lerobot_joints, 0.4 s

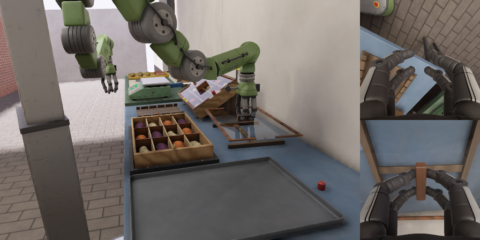R joints -5 35 -3 67 137 123 80, 607 -150 82, 1 0 -100, 46 89 0, 10, tips 18 -12 146, 18 15 146, -18 15 146, -18 -12 145. L joints 60 -10 47 77 116 152 -28, 276 540 142, 0 0 -100, -12 99 0, 19, tips 19 17 146, 18 -17 146, -18 -17 146, -18 16 147. Torso joints 790. Base. Camera -164 -830 398, 52 80 -31, 83 -56 -4
{"right_j1.pos": -5.0, "right_j2.pos": 35.4, "right_j3.pos": -2.7, "right_j4.pos": 66.9, "right_j5.pos": 137.5, "right_j6.pos": 122.9, "right_j7.pos": 79.9, "right_grip.pos": 8, "right_thumb_x.pos": 18.4, "right_thumb_y.pos": -11.5, "right_thumb_z.pos": 145.6, "right_index_x.pos": 18.4, "right_index_y.pos": 15.0, "right_index_z.pos": 145.7, "right_middle_x.pos": -18.4, "right_middle_y.pos": 14.5, "right_middle_z.pos": 145.9, "right_ring_x.pos": -18.4, "right_ring_y.pos": -12.1, "right_ring_z.pos": 145.4, "left_j1.pos": 60.5, "left_j2.pos": -10.1, "left_j3.pos": 47.4, "left_j4.pos": 77.2, "left_j5.pos": 116.4, "left_j6.pos": 152.5, "left_j7.pos": -27.5, "left_grip.pos": 15, "left_thumb_x.pos": 18.6, "left_thumb_y.pos": 17.3, "left_thumb_z.pos": 146.5, "left_index_x.pos": 18.4, "left_index_y.pos": -17.2, "left_index_z.pos": 146.4, "left_middle_x.pos": -18.4, "left_middle_y.pos": -16.8, "left_middle_z.pos": 146.3, "left_ring_x.pos": -18.4, "left_ring_y.pos": 16.4, "left_ring_z.pos": 146.6, "t1.pos": 789.7, "forward.pos": 0.0, "left.pos": 0.0, "turn_left.pos": 0.0}

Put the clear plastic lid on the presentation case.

{"right_j1.pos": -8.4, "right_j2.pos": 21.8, "right_j3.pos": 8.3, "right_j4.pos": 83.0, "right_j5.pos": 119.6, "right_j6.pos": 148.7, "right_j7.pos": 64.2, "right_grip.pos": 0, "right_thumb_x.pos": 18.3, "right_thumb_y.pos": 26.3, "right_thumb_z.pos": 117.8, "right_index_x.pos": 18.4, "right_index_y.pos": -36.2, "right_index_z.pos": 102.7, "right_middle_x.pos": -18.4, "right_middle_y.pos": -37.4, "right_middle_z.pos": 101.9, "right_ring_x.pos": -18.4, "right_ring_y.pos": 36.9, "right_ring_z.pos": 103.4, "left_j1.pos": 60.6, "left_j2.pos": -10.2, "left_j3.pos": 47.4, "left_j4.pos": 77.2, "left_j5.pos": 116.5, "left_j6.pos": 152.4, "left_j7.pos": -27.6, "left_grip.pos": 15, "left_thumb_x.pos": 18.6, "left_thumb_y.pos": 17.4, "left_thumb_z.pos": 146.5, "left_index_x.pos": 18.4, "left_index_y.pos": -17.3, "left_index_z.pos": 146.4, "left_middle_x.pos": -18.4, "left_middle_y.pos": -16.8, "left_middle_z.pos": 146.4, "left_ring_x.pos": -18.4, "left_ring_y.pos": 16.7, "left_ring_z.pos": 146.7, "t1.pos": 789.8, "forward.pos": 0.0, "left.pos": 0.0, "turn_left.pos": 0.0}
